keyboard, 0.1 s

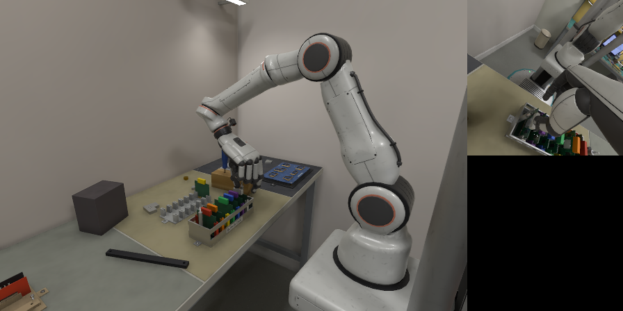R 40 373 813, 0 100 2, 82 1 -58, 27, tips 21 33 176, 22 101 178, 9 61 105, -14 57 94, -30 56 84. Base. Camera 494, 0 30 95, 100 1 0

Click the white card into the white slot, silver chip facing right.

> d1 f7 s1 x1
